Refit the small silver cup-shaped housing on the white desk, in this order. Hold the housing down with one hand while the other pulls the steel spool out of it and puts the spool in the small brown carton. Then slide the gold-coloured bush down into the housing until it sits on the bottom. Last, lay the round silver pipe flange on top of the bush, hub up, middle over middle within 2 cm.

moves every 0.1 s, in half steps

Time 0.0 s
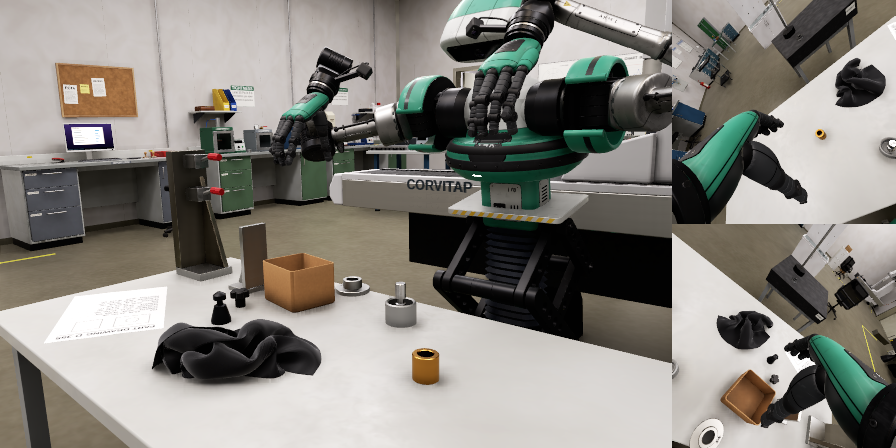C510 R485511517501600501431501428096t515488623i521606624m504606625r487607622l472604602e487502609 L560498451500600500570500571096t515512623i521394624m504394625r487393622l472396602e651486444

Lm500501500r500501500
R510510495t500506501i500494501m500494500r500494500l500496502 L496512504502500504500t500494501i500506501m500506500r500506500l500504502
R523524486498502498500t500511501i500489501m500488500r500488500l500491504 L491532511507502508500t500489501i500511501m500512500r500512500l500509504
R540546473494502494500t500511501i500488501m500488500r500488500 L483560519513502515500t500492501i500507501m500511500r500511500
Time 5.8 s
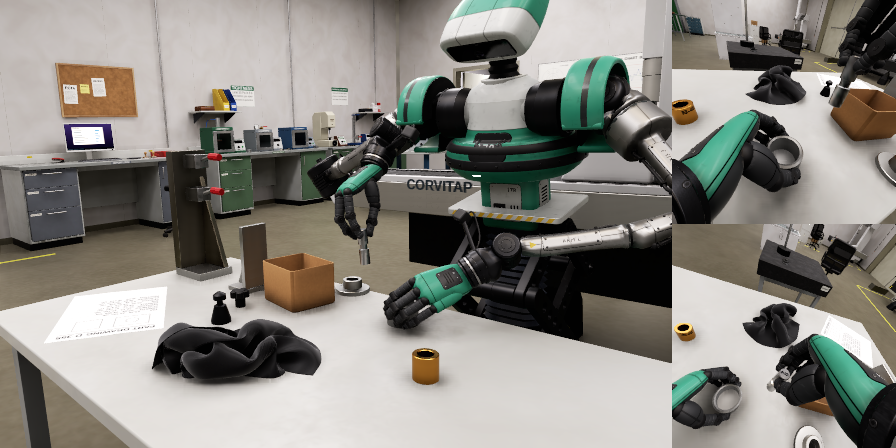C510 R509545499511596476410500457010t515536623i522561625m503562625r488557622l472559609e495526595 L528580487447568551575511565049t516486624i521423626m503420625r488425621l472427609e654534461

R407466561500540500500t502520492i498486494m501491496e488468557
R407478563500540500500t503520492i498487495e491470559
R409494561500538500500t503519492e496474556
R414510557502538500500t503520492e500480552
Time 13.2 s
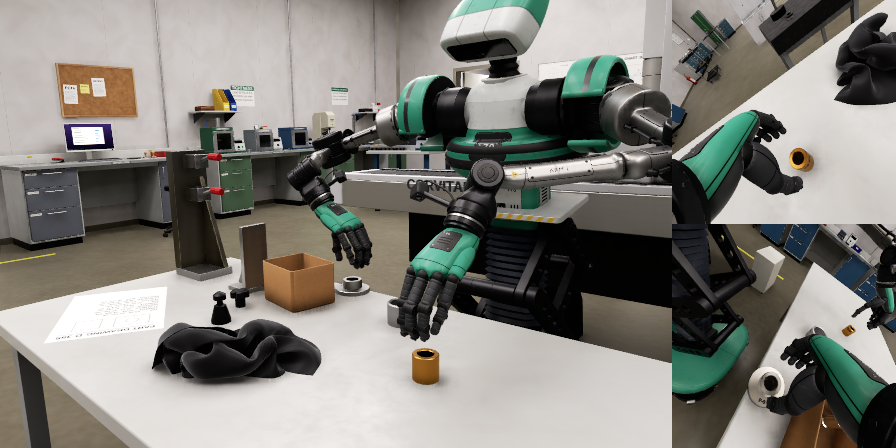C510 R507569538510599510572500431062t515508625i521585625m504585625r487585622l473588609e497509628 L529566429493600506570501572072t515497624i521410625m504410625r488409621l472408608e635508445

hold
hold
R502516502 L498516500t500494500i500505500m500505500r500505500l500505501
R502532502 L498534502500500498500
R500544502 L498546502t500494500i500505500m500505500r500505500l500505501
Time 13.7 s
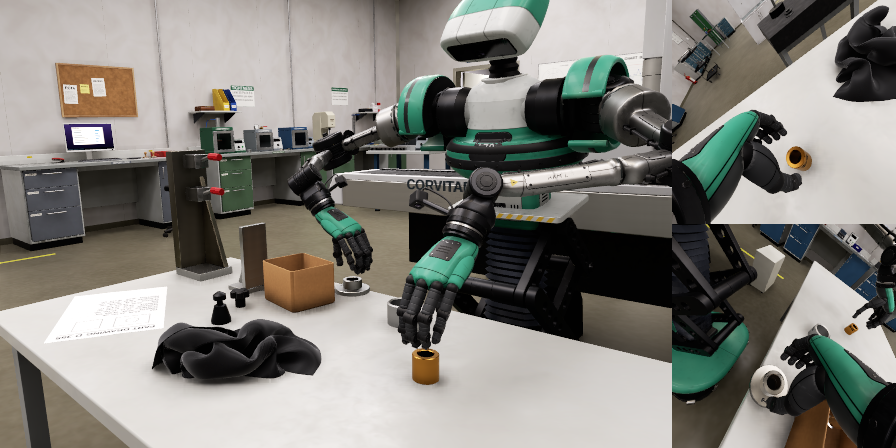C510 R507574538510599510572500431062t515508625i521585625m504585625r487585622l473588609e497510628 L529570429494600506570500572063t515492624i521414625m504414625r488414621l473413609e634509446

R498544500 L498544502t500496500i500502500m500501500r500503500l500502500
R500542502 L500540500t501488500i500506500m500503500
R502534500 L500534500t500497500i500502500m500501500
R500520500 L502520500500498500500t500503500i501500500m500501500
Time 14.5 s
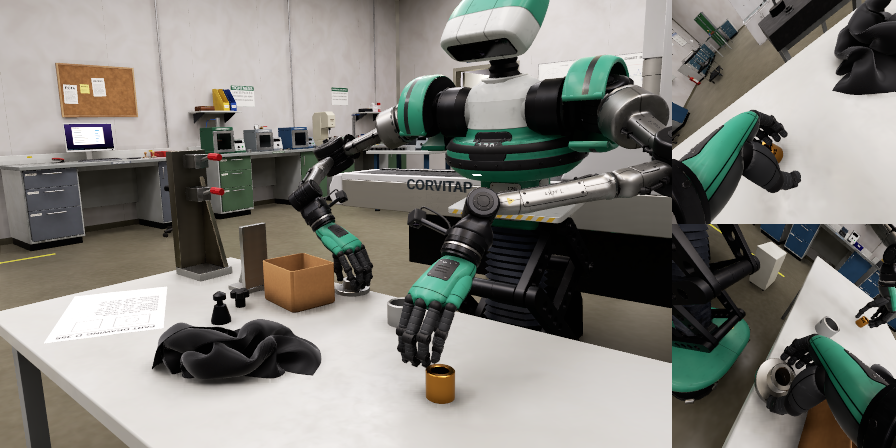C510 R507582538509599510572500431062t515508625i521585625m504585625r487585622l473588609e498514627 L528576429493600504569502572058t515489624i521417625m504416625r487416621l473414609e633513447

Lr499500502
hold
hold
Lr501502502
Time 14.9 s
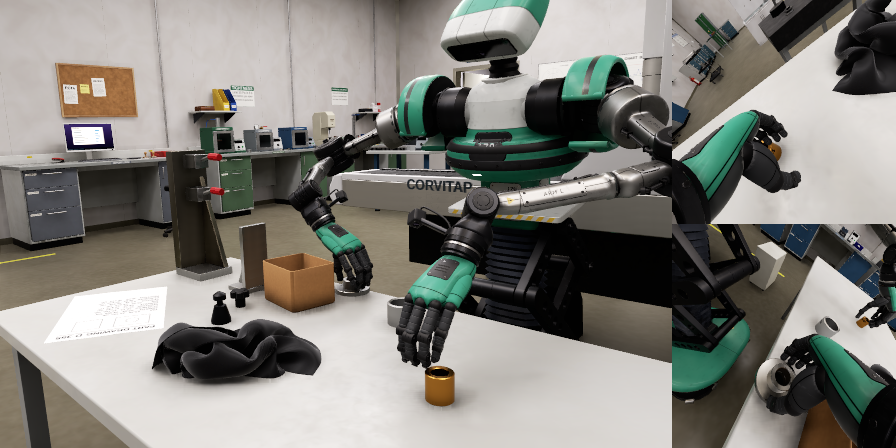C510 R507582538509599510572500431062t515508625i521585625m504585625r487585622l473588609e498514627 L528576429493600503569503572058t515489624i521417625m504416625r486415621l473414609e633513447

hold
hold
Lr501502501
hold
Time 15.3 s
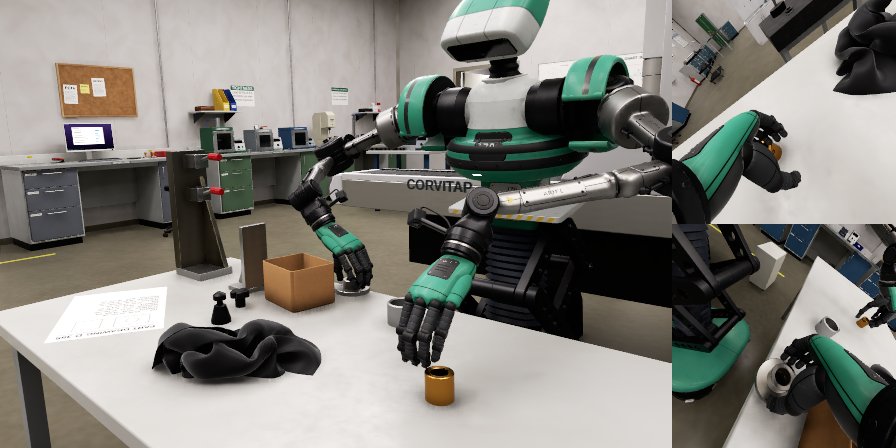C510 R507582538509599510572500431062t515508625i521585625m504585625r487585622l473588609e498514627 L528576429493600503569503572058t515489624i521417625m504416625r487415622l473414609e633513447

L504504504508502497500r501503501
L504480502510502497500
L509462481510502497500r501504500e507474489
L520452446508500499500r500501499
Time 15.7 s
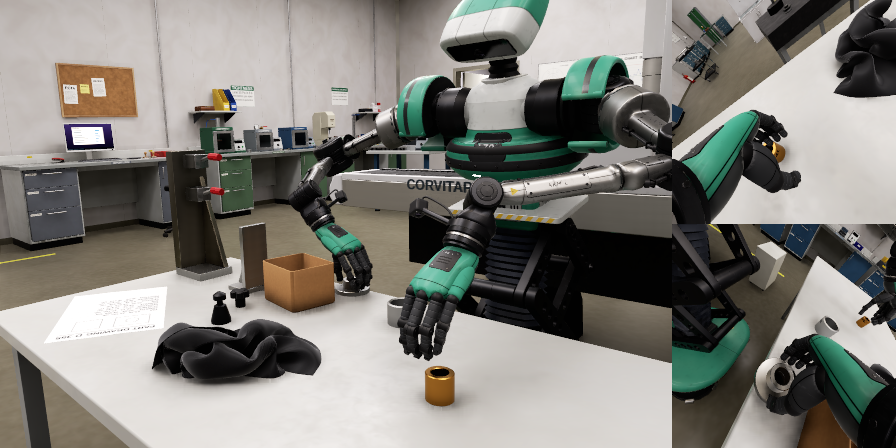C510 R507582538510599510572500431062t515508625i521585625m504585625r487585622l473588609e498514627 L529571427495600507570499571058t515489624i521417625m504416625r488418623l473414609e634510446

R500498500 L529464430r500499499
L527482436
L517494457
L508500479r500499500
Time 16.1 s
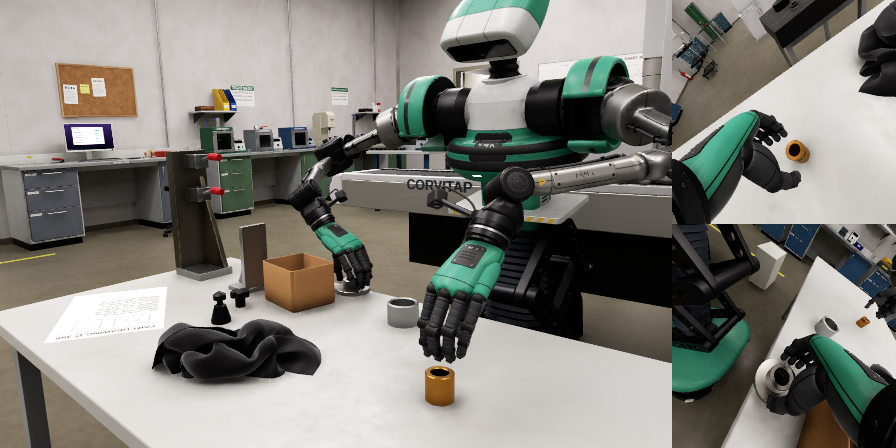C510 R507582538509599510572500431062t515508625i521585625m504585625r487585622l473588609e498514627 L534568416494599509570498572058t515489624i521417625m504416625r488417622l473414609e637507445

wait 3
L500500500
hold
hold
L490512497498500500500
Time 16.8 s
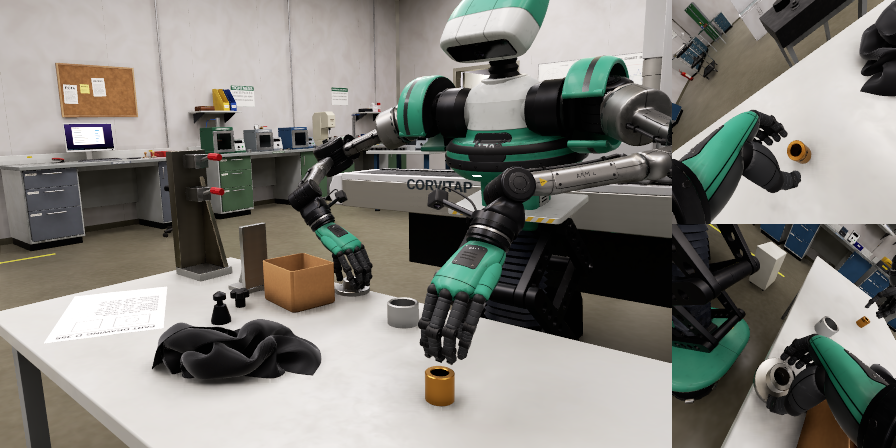C510 R507582538510599510572500431062t515508625i521585625m504585625r487585622l473588609e498515627 L534568415495599509570498572058t515489624i521417625m504416625r488416622l473414609e637507445

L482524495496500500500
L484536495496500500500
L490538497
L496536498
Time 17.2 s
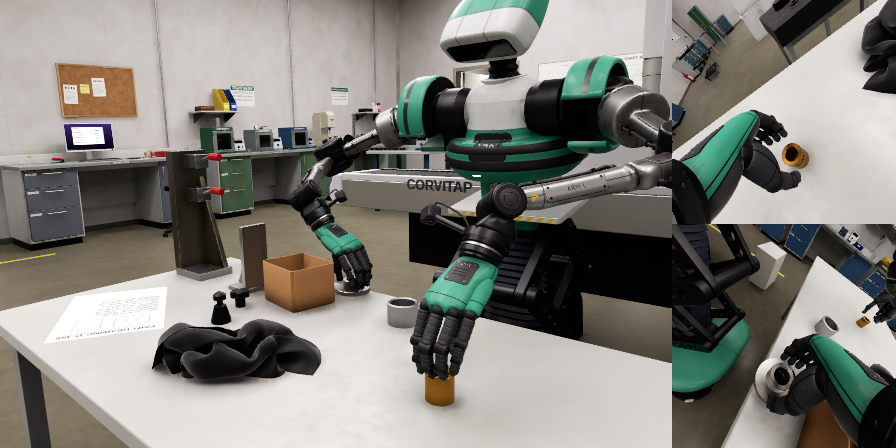C510 R507582538510599510572500431062t515508625i521585625m504585625r487585622l473588609e498515627 L531574414494600507570499572058t515489624i521417625m504416625r488416622l473414609e633510446

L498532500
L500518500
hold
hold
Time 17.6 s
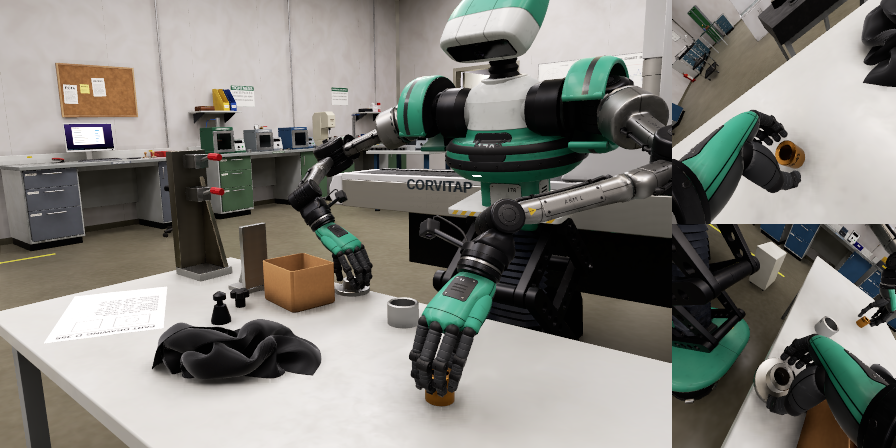C510 R507582538510599510572500431062t515508625i521585625m504585625r487585622l473588609e498514627 L530578414494600507570499572058t515489624i521417625m504416625r488416622l473414609e632512447

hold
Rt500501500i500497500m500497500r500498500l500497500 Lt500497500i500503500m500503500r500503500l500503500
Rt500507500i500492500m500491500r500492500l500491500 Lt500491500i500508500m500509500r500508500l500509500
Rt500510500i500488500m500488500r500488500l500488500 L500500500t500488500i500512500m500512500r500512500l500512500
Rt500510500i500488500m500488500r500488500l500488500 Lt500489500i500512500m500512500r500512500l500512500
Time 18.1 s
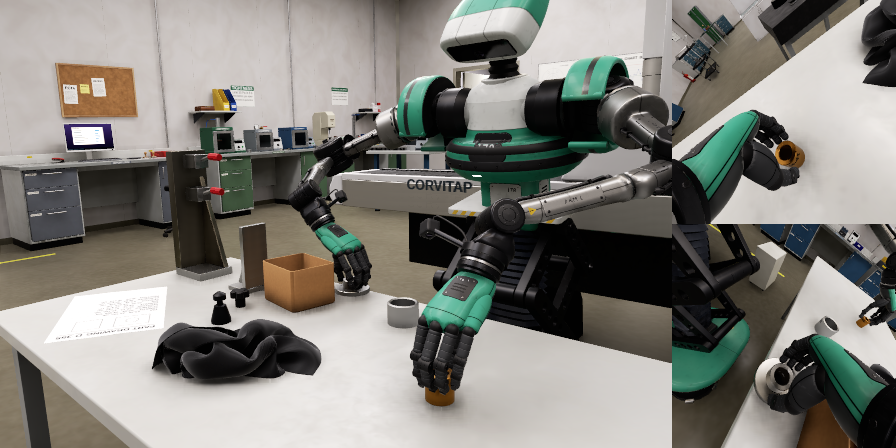C510 R507582538510599510572500431048t515514625i521577626m504577626r487578622l473578609e498514627 L530578414494600507570499572042t515482624i521425626m504425626r488424622l473423609e632512447

Rt500510500i500495500m500494500r500494499l500495500 Lt500491500i500505500m500505500r500506500l500505500
Rt500501499m500499499r500494499l500496500 Lt500501500i500501500m500501500r500506500l500505500
Rt501512497i499493498m501497498 Lt501489497i500507498m500503498
Rt502525493i499486496m501493497 Lt502476493i500514496m500507497
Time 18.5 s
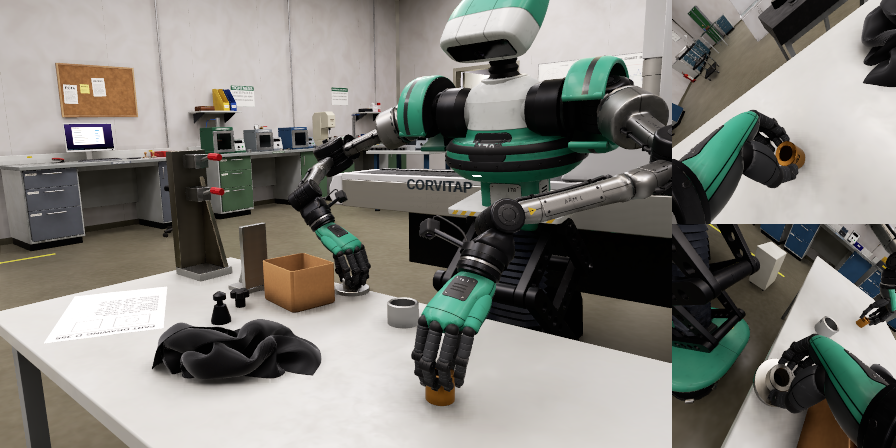C510 R507582538510599510572500431038t515519624i521572625m504573625r488569621l473571609e498515627 L530578414494600507570499572035t515478624i521428626m504428626r488433622l472431609e632512447

R500496500t503531490i499483495m501491497l500499500 L500496502t503468489i500518495m500509497
R500480500 L500478504t502472491i499516496
R502460500t503531490i499480495m500488497r500497500l500496500 L499456512t502478494i499514497r500502500l500502500e510478493
R500442502m500487497 L499444538500508500500t502476493i499516496m500510497
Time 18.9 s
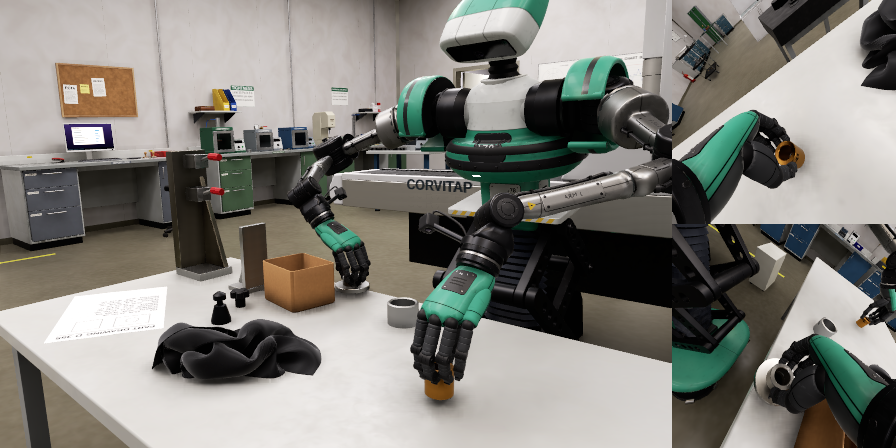C510 R507579538510599511572500431036t515522624i521572625m504573625r488567621l473569609e498513627 L530575415494600507570499572032t515476624i521429626m504428625r488435622l472432609e633510446

R497432508 L499448570500516500500t503472491i499518495m501511497
R488432525 L498464598500522500500t503469489i499520494m501512497
R479442542t502529491 L495474611500522500500
R470458556500500498500t502528492i499481495m501489497 L495484617500524500500
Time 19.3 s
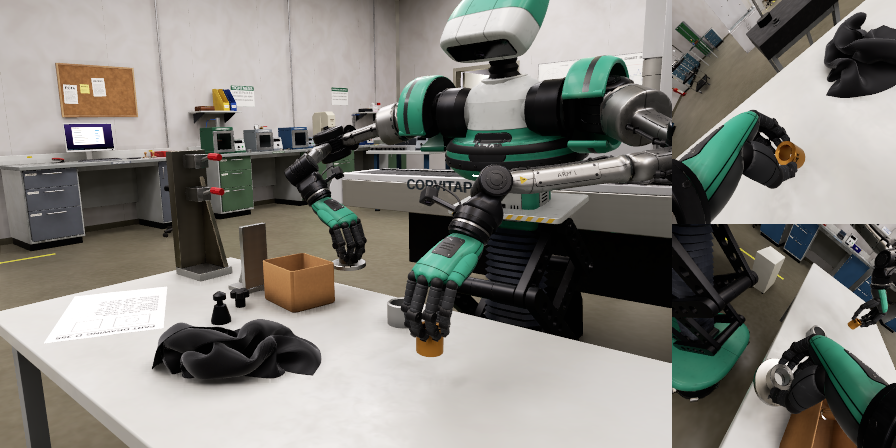C510 R504566542509599510572500430035t515521624i521572625m504572626r488565621l473567609e498504632 L530567433495600507578500562032t515476624i521429625m504429626r488436622l472434609e637508445

R467470563t502527492i500482495 L495484617500524500500t503471490i499519495m500511496e502498500
R468478555t502526493i500483496 L497484617500526500500e496498500
R479484540t502524493i499484496m500490497 L495484619500524500500t503473491i499518495e490500501
R490492521t502523494 L495488619502524500500e482506501
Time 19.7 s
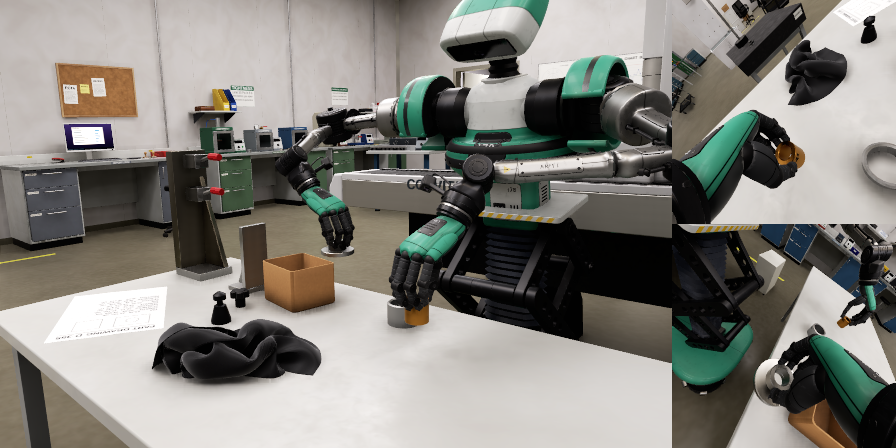C510 R498562553510599510572500431036t515521624i522572626m504572626r488565621l473567609e500492638 L529564456496600507588500548032t515476624i521429626m503429626r488436622l472434609e637508446

R497496508i499485496 L495490617502524500500t502474492i499517495m501510497e476508502
L495492613500524500500t501475492e472510504
L496492605500522500500e468510504
L499494586502518500500
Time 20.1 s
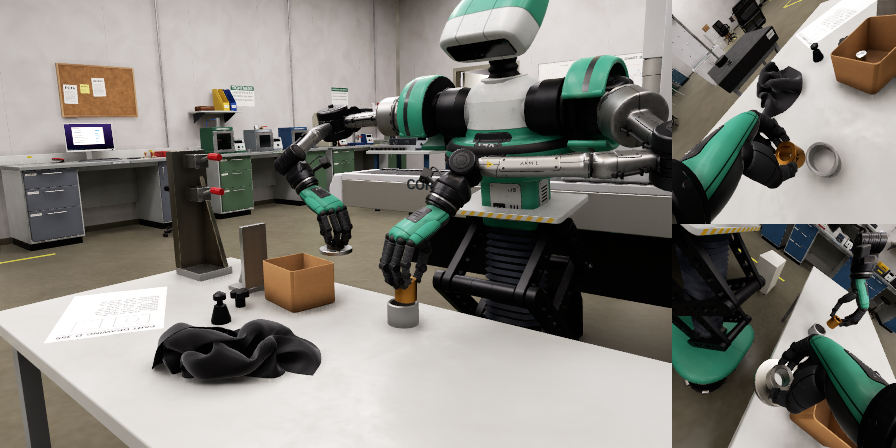C510 R498562554510599510572500431036t515521624i521572625m503572626r488565621l473567609e500491638 L529563479497600508594500533032t515476624i521429626m504429626r488436622l472434609e631510446

L501498558502512500500
Rt502525493i499484496 L498496528500506500500
hold
L500498500500502500500
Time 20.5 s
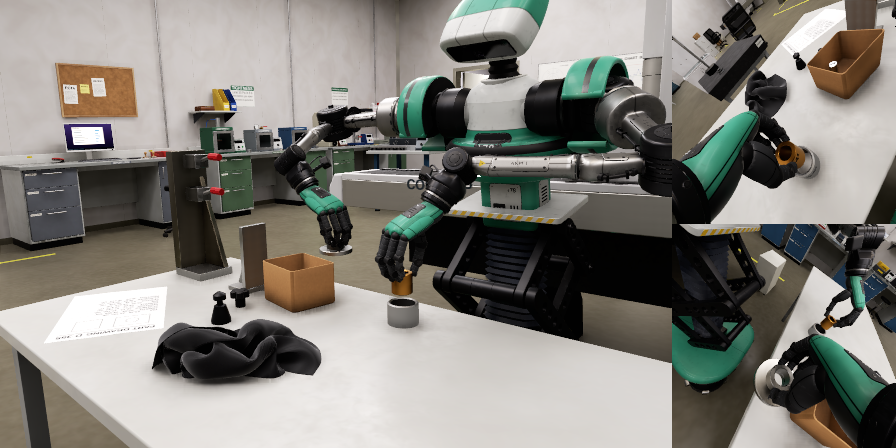C510 R498562554510599510572500431036t515521624i521572625m503572626r488565621l473567609e500491638 L529563487498600508596500528032t515476624i521429625m504429626r488436622l472434609e628511447

L502498500
hold
hold
hold
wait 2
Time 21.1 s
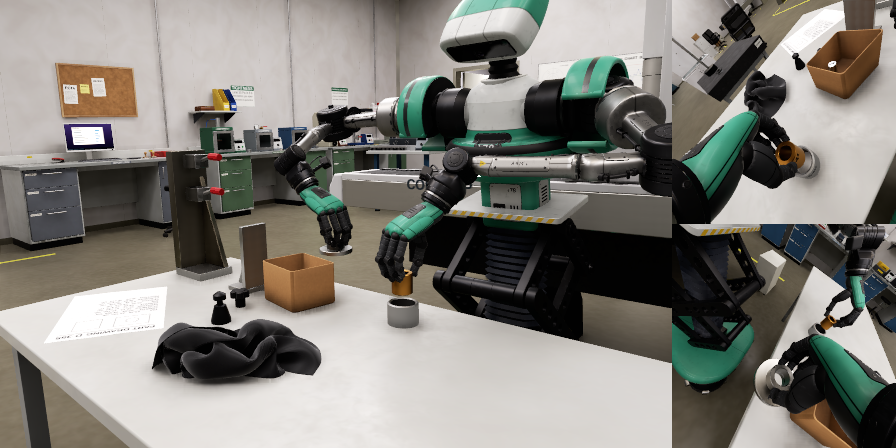C510 R498562554510599510572500431036t515521624i521572625m503572626r488565621l473567609e500491638 L529563487498600508596500527032t515476624i521429625m504429626r488436622l472434609e629511447

R502496502
hold
hold
hold
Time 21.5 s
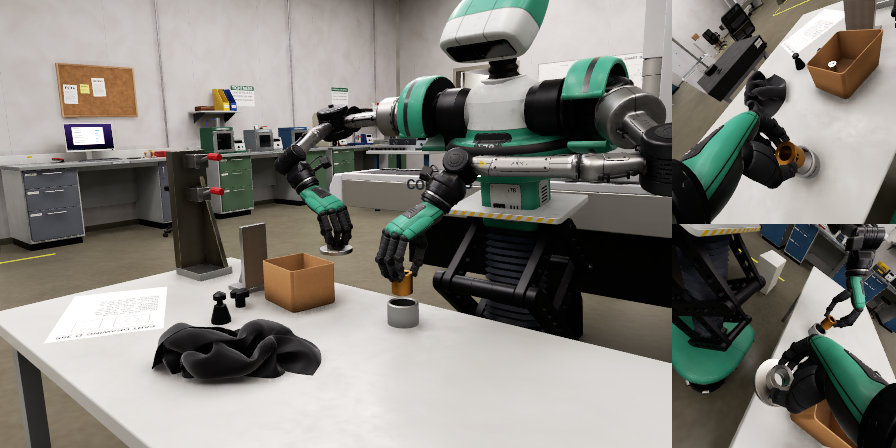C510 R498562554510599510572500431036t515521624i521572625m503572626r488565621l473567609e500490638 L529563487498600508596500527032t515476624i521429625m504429626r488436622l472434609e629511447

L502506502496500502500
L504516504492500503500
L504528506494500502500
L502530504
